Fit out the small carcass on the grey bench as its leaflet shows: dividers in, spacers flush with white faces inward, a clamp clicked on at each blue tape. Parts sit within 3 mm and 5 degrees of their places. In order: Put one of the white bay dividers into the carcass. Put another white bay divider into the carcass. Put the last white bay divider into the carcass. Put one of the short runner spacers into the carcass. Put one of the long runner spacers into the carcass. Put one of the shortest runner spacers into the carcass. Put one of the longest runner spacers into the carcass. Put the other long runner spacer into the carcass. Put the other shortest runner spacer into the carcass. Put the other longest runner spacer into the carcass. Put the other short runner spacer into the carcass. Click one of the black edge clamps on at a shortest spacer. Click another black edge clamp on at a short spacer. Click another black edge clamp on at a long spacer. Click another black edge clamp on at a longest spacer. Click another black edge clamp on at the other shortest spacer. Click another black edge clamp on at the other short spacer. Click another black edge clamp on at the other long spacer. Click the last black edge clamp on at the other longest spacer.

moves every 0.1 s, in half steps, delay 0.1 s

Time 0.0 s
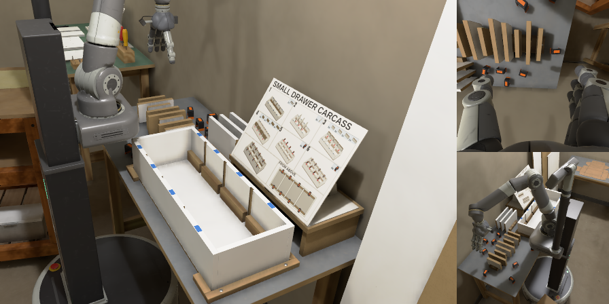C530 R433624686500600500450500587152t500408676i530590678m500590678r470590678e415522595

hold
E505500
E519500
E540501
E564501
E588501
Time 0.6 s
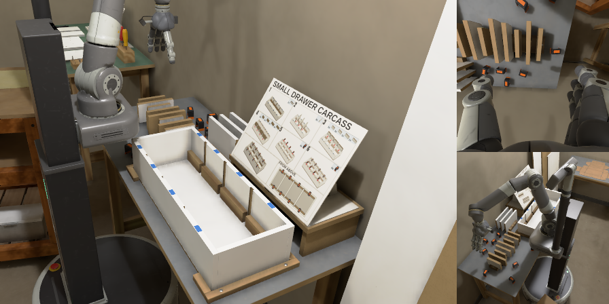C530 R433624686500600500450500587152t500408676i530590678m500590678r470590678e415522595

E611501
E630502
E647502
E660502
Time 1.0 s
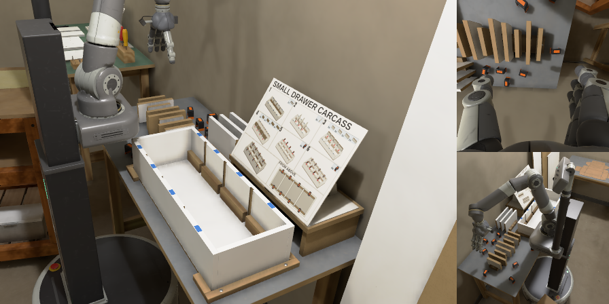C530 R433624686500600500450500587152t500408676i530590678m500590678r470590678e415522595

E670502
E675502
E677503
E674503
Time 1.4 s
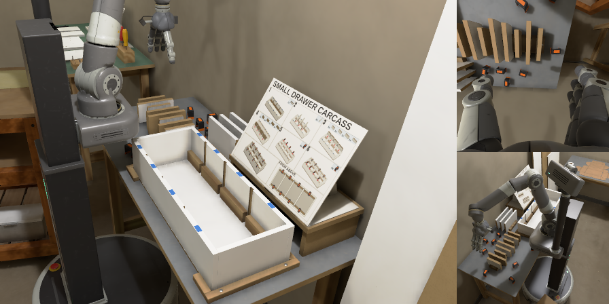C530 R433624686500600500450500587152t500408676i530590678m500590678r470590678e415522595

E667502
E657502
E643502
E625502
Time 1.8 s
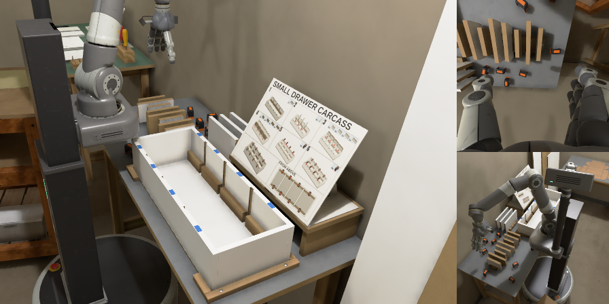C530 R433624686500600500450500587152t500408676i530590678m500590678r470590678e415522595

E604501
E581501
E556501
E531501
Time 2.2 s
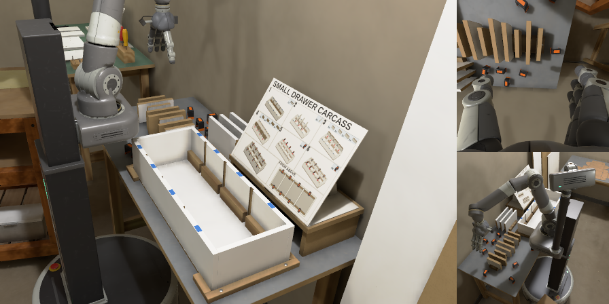C530 R433624686500600500450500587152t500408676i530590678m500590678r470590678e415522595

hold
hold
hold
hold
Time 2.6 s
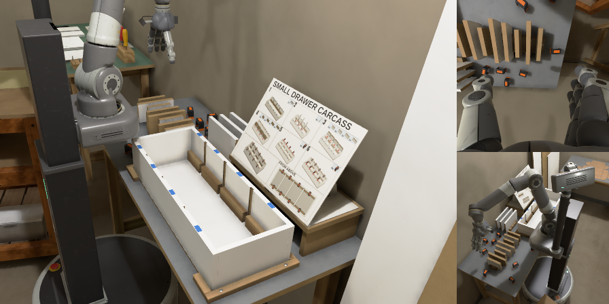C530 R433624686500600500450500587152t500408676i530590678m500590678r470590678e415522595

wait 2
E499499
E490499
E474498
E453497
E430495
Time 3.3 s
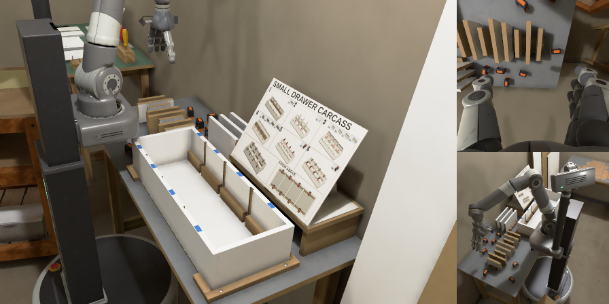C530 R433624686500600500450500587152t500408676i530590678m500590678r470590678e415522595

E408493
E387492
E369491
E353490
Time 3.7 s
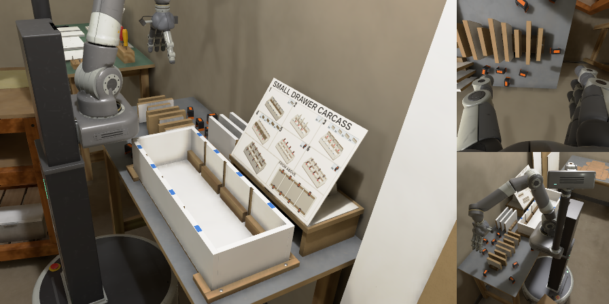C530 R433624686500600500450500587152t500408676i530590678m500590678r470590678e415522595

E340489
E330488
E324488
E320487
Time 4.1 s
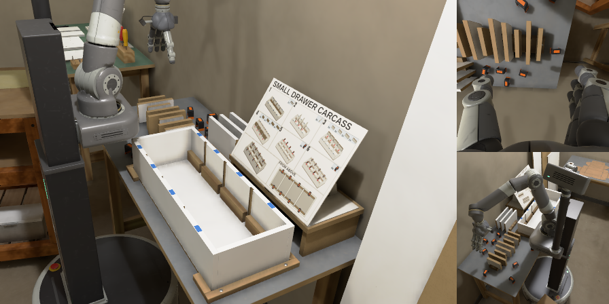C530 R433624686500600500450500587152t500408676i530590678m500590678r470590678e415522595

E319487
E322488
E328488
E338489
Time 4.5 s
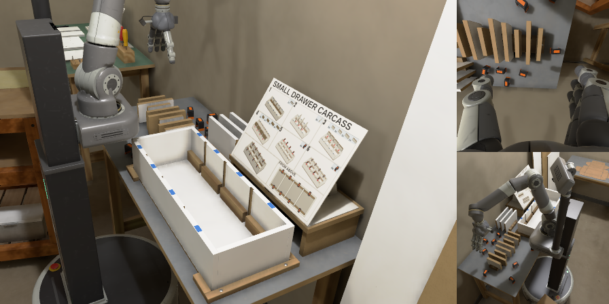C530 R433624686500600500450500587152t500408676i530590678m500590678r470590678e415522595

E350490
E366491
E384492
E403493
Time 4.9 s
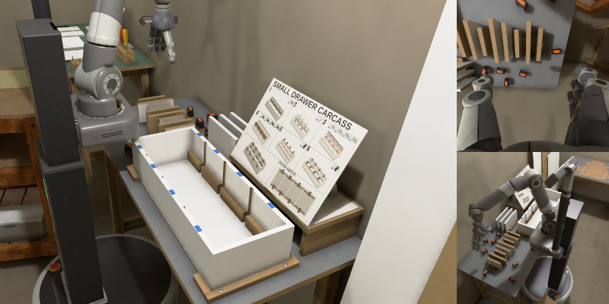C530 R433624686500600500450500587152t500408676i530590678m500590678r470590678e415522595

E425495
E448496
hold
hold
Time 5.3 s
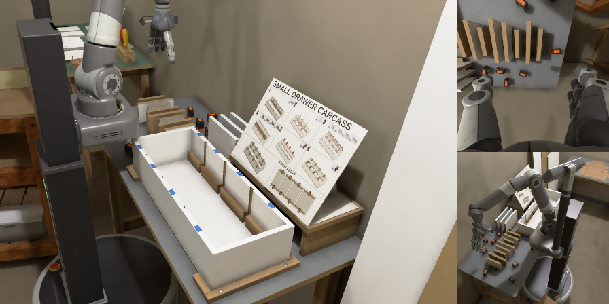C530 R433624686500600500450500587152t500408676i530590678m500590678r470590678e415522595

hold
hold
hold
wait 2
B499500501
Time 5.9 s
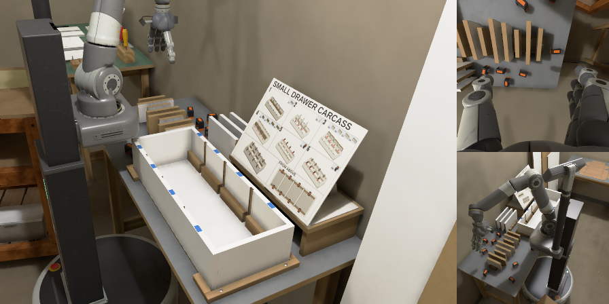C530 R433624686500600500450500587152t500408676i530590678m500590678r470590678e415522595

B491500507
B478500518
B465499529
R492496498 B454498539
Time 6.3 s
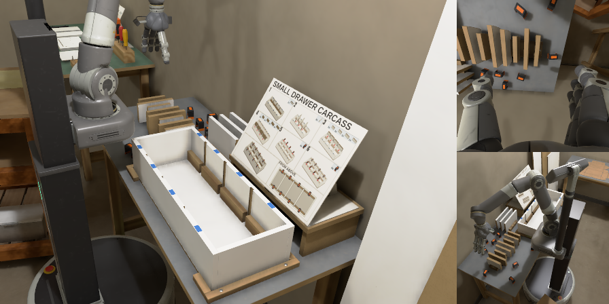C530 R427624686499600500448500585152t500408676i530590678m500590678r470590678e410522594

B446498545
B442498547
R498500498 B442497548
B445497546
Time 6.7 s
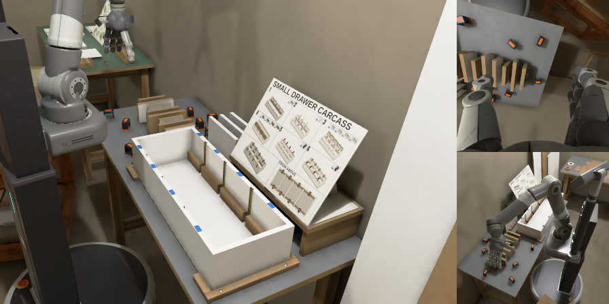C530 R385624675500600500436500577152t500408676i530590678m500590678r470590678e386522584

B452498538
B463499529
R506500501 B476499520
R507502504 B489500509
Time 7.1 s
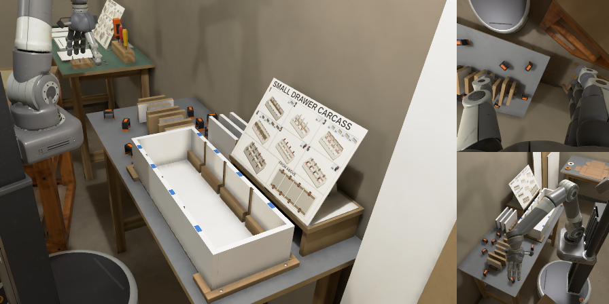C530 R355624663500600500427500569152t500408676i530590678m500590678r470590678e365522572

hold
R506500502
hold
hold
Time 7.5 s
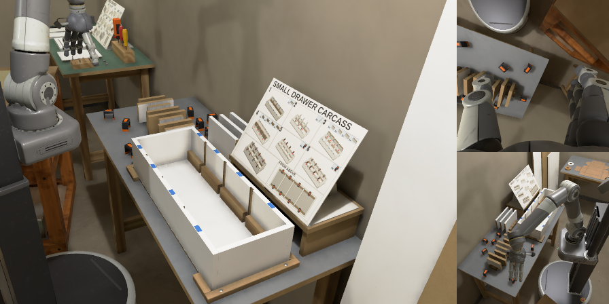C530 R354624663500600500427500568152t500408676i530590678m500590678r470590678e363522570

hold
hold
R514502493500506500500t500507500i500493500m500493500r500493500
R531506485502510501500t500512500i500488500m500488500r500488500
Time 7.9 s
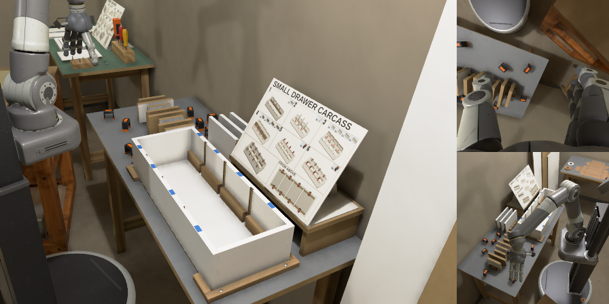C530 R354624663500600500427500569152t500408676i530590678m500590678r470590678e363522570

R547508479501516502500i500489500m500489500r500489500
R559512474501522502500t500509499i500490499m500490499r500490499
R565514472501524502500t500507499i500489499m500489499r500489499
R567512468501524502500t500507500i500489500m500489500r500489500
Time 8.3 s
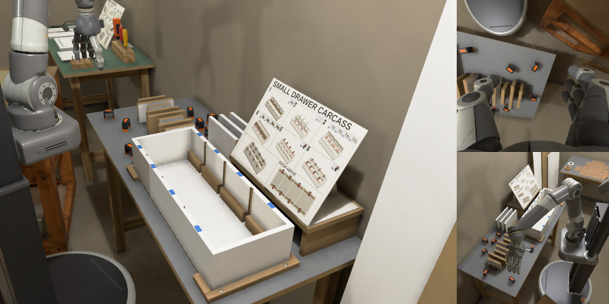C530 R365626658499600501438498578131t500421676i530575678m500575678r470575678e363520566

R566512470504524501500t500507500i500488500m500488500r500488500
R568512471504524501500t500507500i500487500m500487500r500487500
R568514471502524501500t500508500i500488500m500488500r500488500
R568514471502524501500t500508499i500488500m500488500r500488500
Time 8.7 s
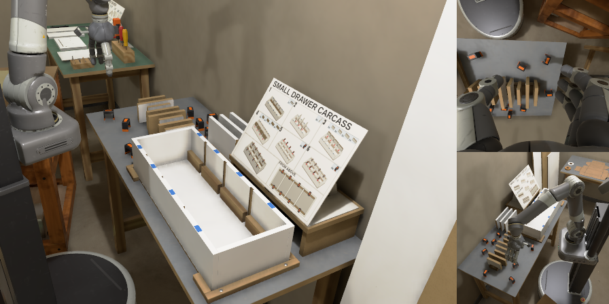C530 R380629651498600504454495588107t500429676i530560678m500560678r470560678e365519561

R566512470502524501500t500509499i500488500m500488500r500488500
R566512470502524501500t500510500i500488500m500488500r500488500
R566514470504524501500t500511500i500488500m500488500r500488500
R566514470504524501500t500512500i500488500m500488500r500488500
